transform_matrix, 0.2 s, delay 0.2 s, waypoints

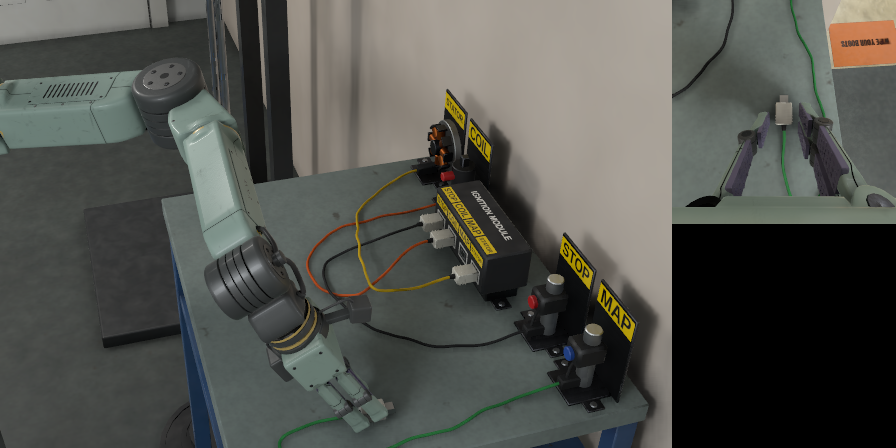R 802 -393 33, 51 9 -86, 17 -99 0, 37. Camera 730 -1192 883, 4 80 -59, 100 -5 0
matrix: 0.846 0.169 0.506 0.802 0.143 -0.986 0.089 -0.393 0.513 -0.003 -0.858 0.033; gripper: 0.037

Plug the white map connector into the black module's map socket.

matrix: 0.846 0.168 0.505 0.803 0.143 -0.986 0.088 -0.391 0.513 -0.002 -0.858 0.028; gripper: 0.000
